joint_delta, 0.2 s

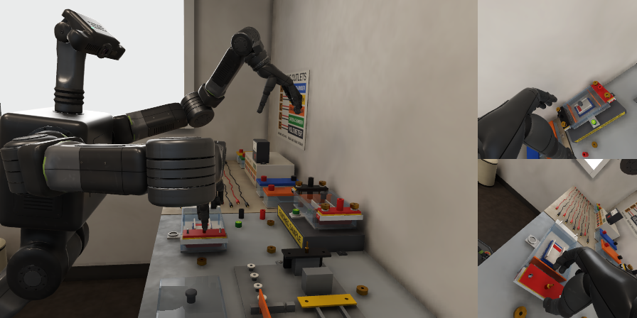R joints 104 38 -99 122 96 -46 -10, 359 -7 100, 4 1 -100, -1 100 1, 53, tips 15 12 125, 24 80 125, 7 81 126, -10 40 66, -21 39 59. L joints 108 22 -51 74 58 -108 39, 587 145 386, 0 0 -100, -100 0 0, 96, tips 15 12 123, 21 -106 124, 4 -106 125, -13 -107 122, -28 -104 102. Torso joints 222. Base. Camera 326 -903 442, 13 97 -19, 99 -13 3

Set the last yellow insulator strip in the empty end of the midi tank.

R500500501498502499498499t500499500i500499500m500500500r500500500l500500500 B500500500
